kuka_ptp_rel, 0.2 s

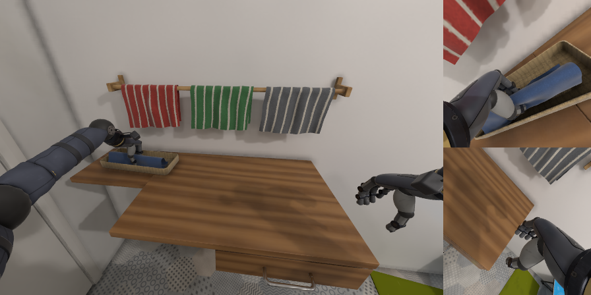R joints 93 85 -71 124 85 -76 30, 450 -340 901, 0 0 -100, 98 18 0, 60, tips 15 9 124, 21 84 125, 4 84 126, -12 85 121, -28 87 109. L joints 87 46 -77 48 81 -58 0, 734 437 827, 4 0 -100, -100 3 -4, 11, tips 15 -22 125, 22 -49 125, 4 -48 126, -12 -52 121, -27 -60 109. Torso joints 487. Base. Head 5 28. Camera 141 8 1227, 88 8 -47, 9 -100 0

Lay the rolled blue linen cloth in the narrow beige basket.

R: PTP_REL {A1 -0.01, A2 -0.18, A3 -0.03, A4 -0.09, A5 -0.08, A6 -0.06, A7 0.07}
R: GRIP(59.4)
L: PTP_REL {A1 0.14, A2 -1.77, A3 -0.04, A4 -3.18, A5 0.45, A6 -1.16, A7 -1.70}
L: GRIP(0.0)
